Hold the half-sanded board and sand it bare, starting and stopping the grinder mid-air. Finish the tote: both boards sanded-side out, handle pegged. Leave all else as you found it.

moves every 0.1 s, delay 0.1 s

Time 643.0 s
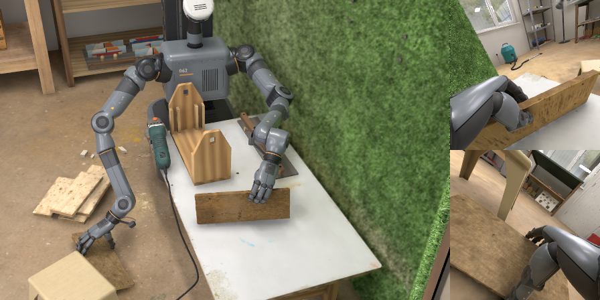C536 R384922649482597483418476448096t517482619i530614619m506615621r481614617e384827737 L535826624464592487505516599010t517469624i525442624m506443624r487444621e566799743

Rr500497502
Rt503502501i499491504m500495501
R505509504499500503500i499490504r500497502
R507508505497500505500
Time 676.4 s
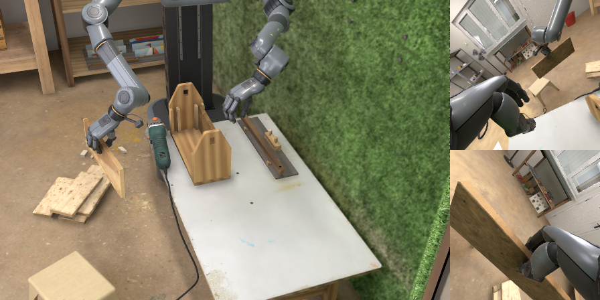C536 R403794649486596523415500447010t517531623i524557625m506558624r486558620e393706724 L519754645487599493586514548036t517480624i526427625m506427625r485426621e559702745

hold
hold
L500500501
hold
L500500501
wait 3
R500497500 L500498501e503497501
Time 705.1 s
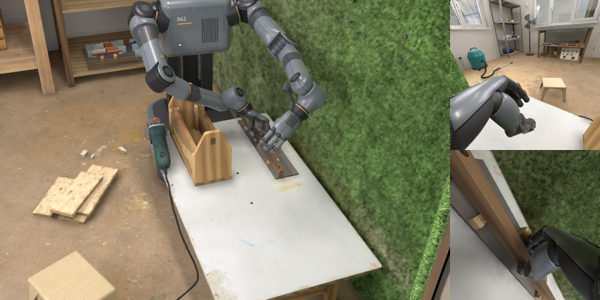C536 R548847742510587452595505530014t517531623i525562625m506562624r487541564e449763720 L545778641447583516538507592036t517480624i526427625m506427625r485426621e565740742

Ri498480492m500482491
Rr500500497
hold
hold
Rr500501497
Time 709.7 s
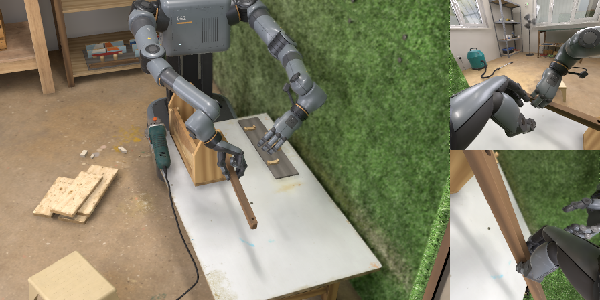C536 R517806627514588454592505538013t518532623i525562625m506561624r486543556e444738710 L544778641447583516538507592036t517480624i526427625m506427625r485426621e564740742

hold
R500500501498499497500
R500499501497497495500t502534484i498479491m500484492
R499499501496496495500
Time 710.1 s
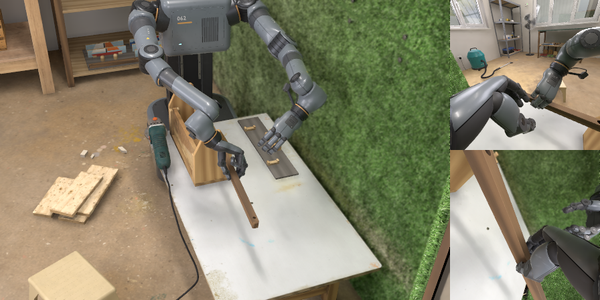C536 R517806628516587453592504539013t518532623i525562625m506561624r486543556e443738710 L545778641447583516538507592036t517480624i526427625m506427625r485426621e564740742

R500499501496497495500
R500499501497498496500
hold
hold
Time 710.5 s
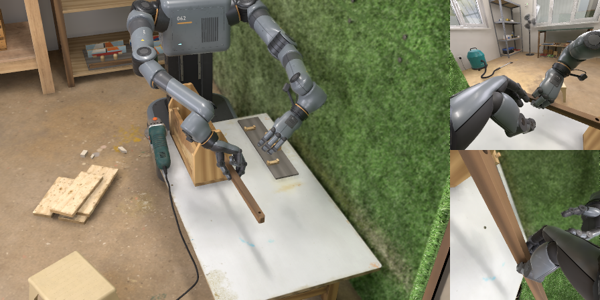C536 R517805628524583450591500543013t517532623i525562625m506561624r486543556e437740709 L544778641447583516538507592036t517480624i526427625m506427625r485426621e564740742

R500500500
hold
hold
R498500503500503499500e489495496
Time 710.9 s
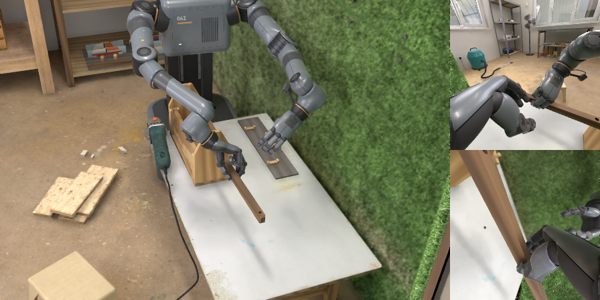C536 R517806628524583450590500543013t517532623i525562625m506561624r486543556e437740709 L544778641447583516538507592036t517480624i526427625m506427625r485426621e564740742

R497502506501505498500
R496502505501503498500
hold
hold
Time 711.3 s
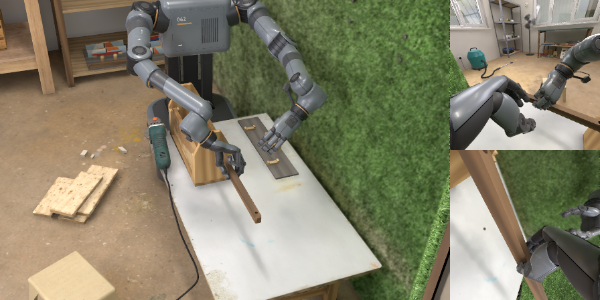C536 R516806629523583449592497539013t517532623i525562625m506561624r486543556e432739708 L544778641447583516538507592036t517480624i526427625m506427625r485426621e565740742

hold
R500498501500501499500 L500500500
R500497503
R499498505499500499500
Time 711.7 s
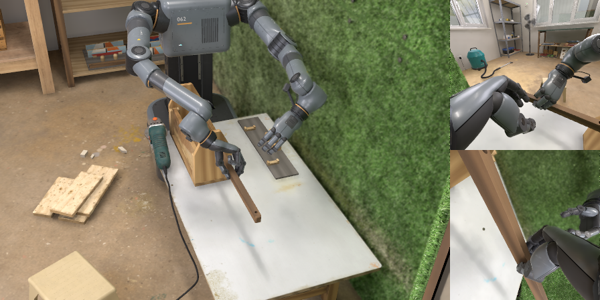C536 R517806630524583449593497538013t517532623i525562625m506561624r486543556e431739708 L545778641447583516538507592036t517480624i526427625m506427625r485426621e564740742

R498499506499500499500
R497500507
R497499507
R497499507
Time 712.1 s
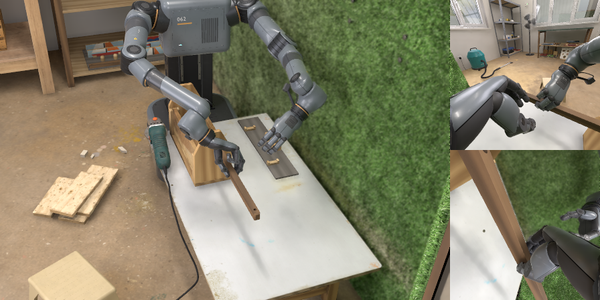C536 R516806632524582449593496538013t517532623i525562625m506561624r486543556e427738708 L545778641447583516538507592036t517480624i526427625m506427625r485426621e564740742

R498499507
R499500505
hold
hold
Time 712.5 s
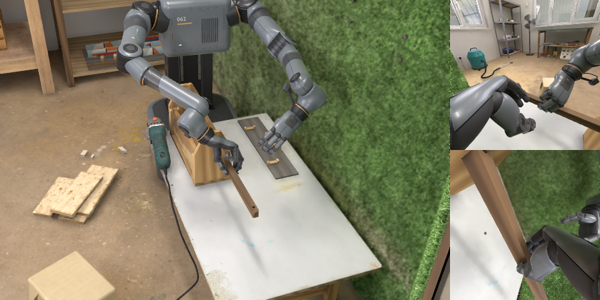C536 R515806635524582449593496538013t517532623i525562625m506561624r486543556e423736708 L545778641447583516538507592036t517480624i526427625m506427625r485426621e564740742

R496499511
R493499522
R490499526e477480501
R491499526500499501500
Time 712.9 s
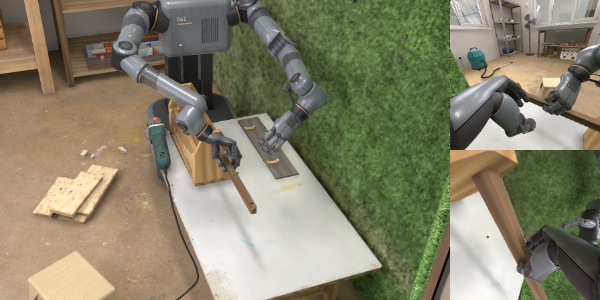C536 R513806640524582449593496538013t517532623i525562625m506561624r486543556e419734708 L545778641447583516538507592036t517480624i526427625m506427625r485426621e564740742

R491500527
R492501527
R492500526
R492499527e495471503
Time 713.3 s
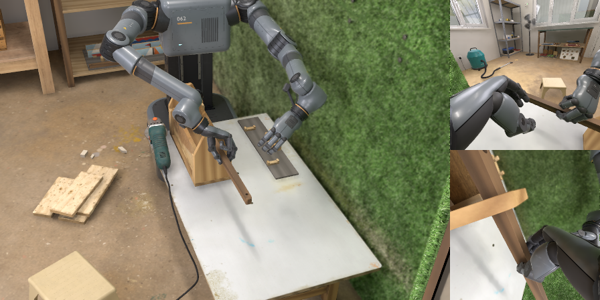C536 R509806652524582449592497538013t517532623i525562625m506561624r486543556e411725709 L545778641447583516539507592036t517480624i526427625m506427625r485426621e564740742

R492499527e503465503
R492500525t503526490i499484494m500487494e511460503
R494500515t501509497i500495498m500495498e510473502
Rt500499500i500501500m500501500
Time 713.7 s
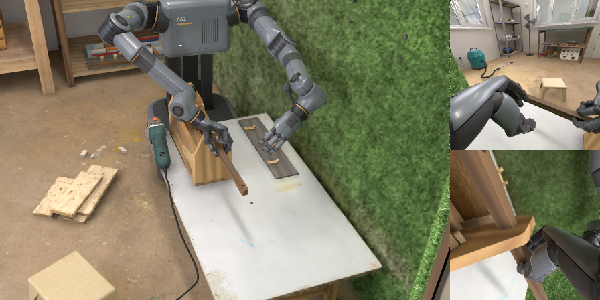C536 R506806662524583449592497539014t517531623i525562625m506561624r486543556e412710710 L545778641447583516538507592036t517480624i526427625m506427625r485426621e564740742

Rt500499500i500502500
Rt500499500i500502500m500502500
Rt500499500i500502500m500502500
R500500501t500495500i500505500m500506500r500499502
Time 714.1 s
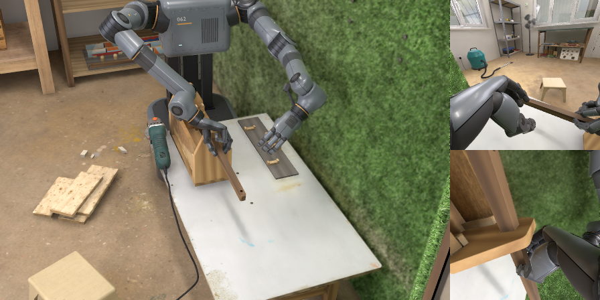C536 R505806663524583449592497539019t517529624i525564625m506564625r486543556e413708710 L545778641447583516538507592036t517480624i526427625m506427625r485426621e564740742

Rt500489500i501510500m500511500r500499505
Rt500491500m500509500r500497506
Rt500495500m500505500r500498506
Rr500499505
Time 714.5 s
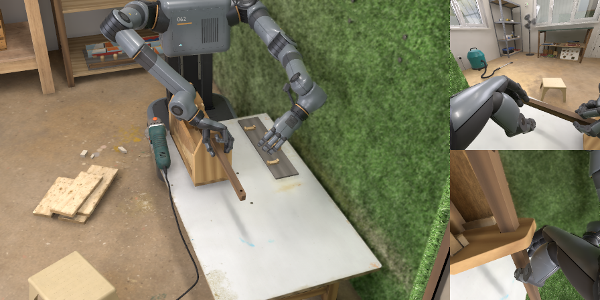C536 R505806663524583449592497538037t517520624i526573625m506574625r487540562e414707711 L545778641447583516538507592036t517480624i526427625m506427625r485426621e564740742

Rr500500504
hold
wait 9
R500498500 L500498500
R500493500e497497500 L500494500e499491499
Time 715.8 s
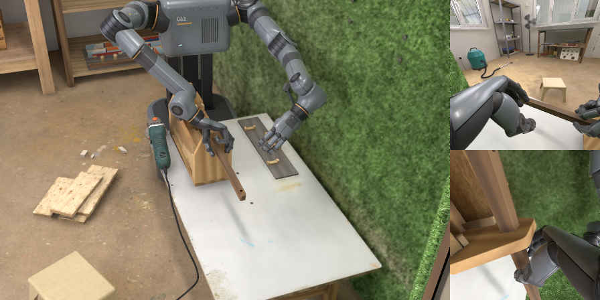C536 R505806663524583449592497539038t517519624i526574625m506574625r487540566e414707711 L545778641447583516538507592036t517480624i526427625m506427625r485426621e564740742

R500487500e497490500 L500487500e499484499
R500481500e498483500 L500480500e499481500
R500476501e497480501 L500476501e501481500
R500477500e497480501 L499478501e501481500
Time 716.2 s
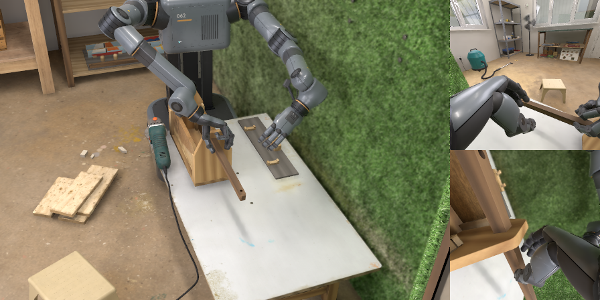C536 R505801663524583449592497539038t517519624i526574625m506574625r487540566e413703711 L545773641447583516539507592036t517480624i526427625m506427625r485426621e564735742

R500478500500500500500e498480500 L500478501e500480500
R500480500e500480500 L500480500e499479500
R500479500e500479500 L500479500e499478500
R500478500e500478500 L500478500e500477500
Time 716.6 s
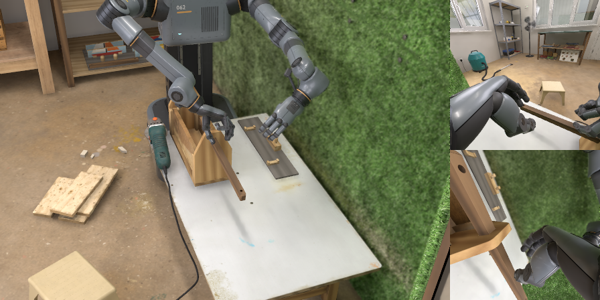C536 R505791663524583449592497539038t517519624i526574625m506574625r487540566e413694711 L545763641447583516539507592036t517480624i526427625m506427625r485426621e565726742

R500477500e500478500 L500478500e500477500
R500477500e500478500 L500477500e500478500
R500477500e500478500 L500477500e500478500
R500480500e501479500 L499480501e500479500
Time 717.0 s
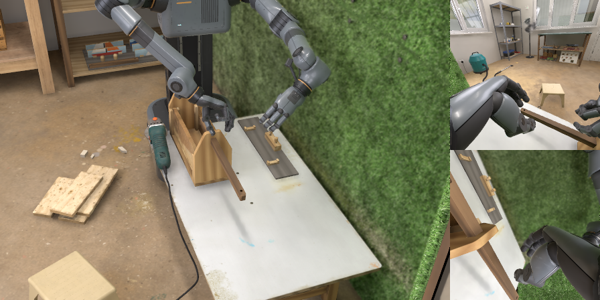C536 R505781663524583449592497539038t517519624i526574625m506574625r487540566e412684711 L545754641447583516538507592036t517480624i526427625m506427625r485426621e565716742

R500479500e500478500 L500479500e500478500
R500478500e500478500 L500478500e499478500
R500480500e501479500 L500480500e499478499
R500486500e503482499 L500486501e498481499
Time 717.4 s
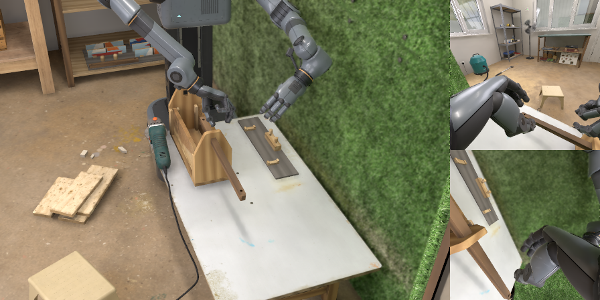C536 R505772663524583449592497539038t517519624i526574625m506574625r487540566e413675711 L545744641447583516538507592036t517480624i526427625m506427625r485426621e565707742

R500494500 L500493500
hold
hold
hold
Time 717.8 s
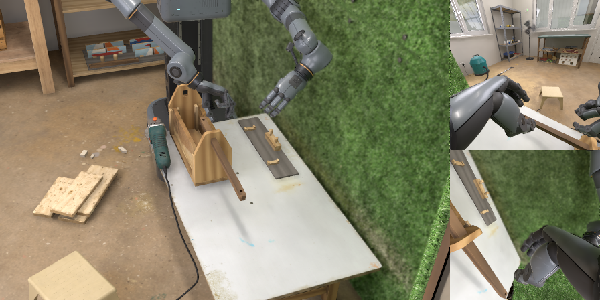C536 R505769663524583449592497539038t517519624i526574625m506574625r487540566e414670710 L544741641447583516539507592036t517480624i526427625m506427625r485426621e564702742

hold
R496506509506501504500
R493515518511502508500
R491518521514503509500
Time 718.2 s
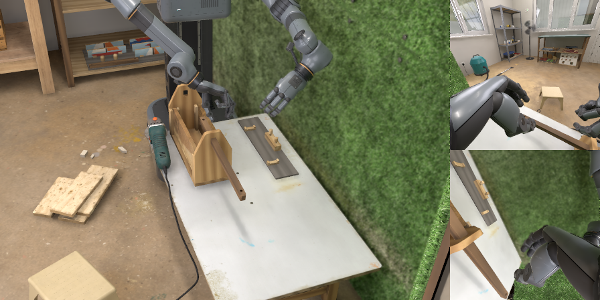C536 R505770664522585452592498538038t517519624i526574625m506574625r487540566e412671710 L544741641447583516538507592036t517480624i526427625m506427625r485426621e564702742

R492518521514503509500t500501500
R492518520515503508500t500505500i500498500m500498500
R493517520515502507500t500501500m500499500
R493518519516501507500i500499500
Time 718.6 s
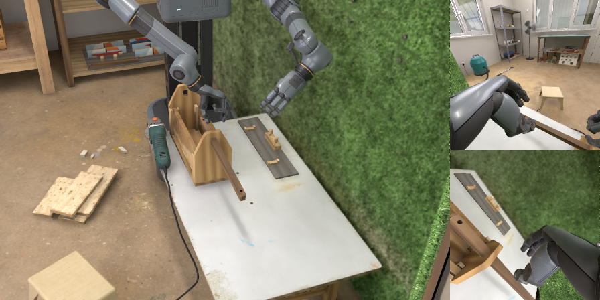C536 R501778674509595470594502534037t517520624i526574625m506574625r487540566e411677710 L544741641447583516538507592036t517480624i526427625m506427625r485426621e564702742

R494517518516500506500e502520498
R494517517516500505500e504519498
R494516517516500505500
R494517517516500504500
